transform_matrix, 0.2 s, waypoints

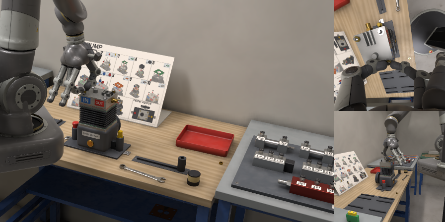R 337 270 1003, 17 -3 -99, -90 -41 -14, 6, tips 0 -17 158, 30 121 160, 0 12 160, -30 122 160. Base. Camera -183 -1186 1596, 47 79 -39, 88 -47 9
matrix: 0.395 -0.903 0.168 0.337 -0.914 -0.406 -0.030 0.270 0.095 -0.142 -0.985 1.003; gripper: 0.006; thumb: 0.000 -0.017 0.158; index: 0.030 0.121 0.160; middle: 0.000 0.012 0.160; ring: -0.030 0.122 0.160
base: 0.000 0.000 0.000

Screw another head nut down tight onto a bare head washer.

matrix: 0.347 -0.923 0.165 0.337 -0.934 -0.356 -0.026 0.269 0.083 -0.144 -0.986 1.003; gripper: 0.000; thumb: 0.000 -0.012 0.155; index: 0.030 0.113 0.166; middle: 0.000 0.004 0.156; ring: -0.030 0.113 0.167
